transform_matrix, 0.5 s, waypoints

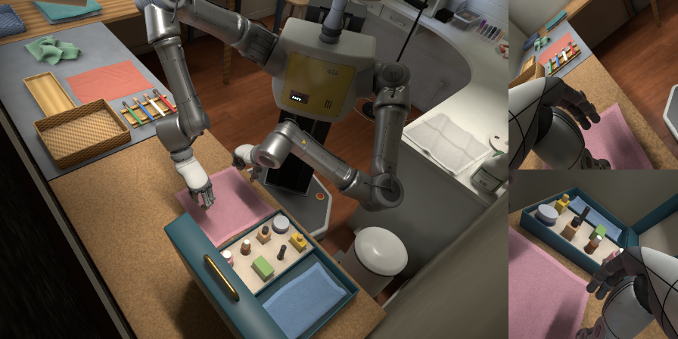R 564 -254 114, 0 0 -100, 59 81 0, 50, tips 13 18 135, 25 84 136, 7 83 136, -11 43 71. L 418 -145 116, 0 0 -100, 59 81 0, 49, tips 13 -18 134, 26 -84 135, 7 -84 135, -11 -44 71. Base. Camera 1165 -20 1016, -64 -9 -76, -26 96 11
right matrix: -0.808 0.589 -0.003 0.564 0.589 0.808 0.003 -0.254 0.004 0.001 -1.000 0.114; gripper: 0.050; thumb: 0.013 0.018 0.135; index: 0.025 0.084 0.136; middle: 0.007 0.083 0.136; ring: -0.011 0.043 0.071
left matrix: -0.808 0.590 0.000 0.418 0.590 0.808 0.003 -0.145 0.002 0.002 -1.000 0.116; gripper: 0.049; thumb: 0.013 -0.018 0.134; index: 0.026 -0.084 0.135; middle: 0.007 -0.084 0.135; ring: -0.011 -0.044 0.071
base: 0.000 0.000 0.000

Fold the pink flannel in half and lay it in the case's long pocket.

right matrix: -0.852 0.512 -0.108 0.542 0.508 0.859 0.067 -0.225 0.127 0.002 -0.992 0.097; thumb: 0.014 0.018 0.135; index: 0.025 0.083 0.136
left matrix: -0.808 0.589 0.001 0.418 0.589 0.808 0.004 -0.146 0.002 0.004 -1.000 0.116; gripper: 0.050; index: 0.025 -0.083 0.135; middle: 0.007 -0.083 0.135
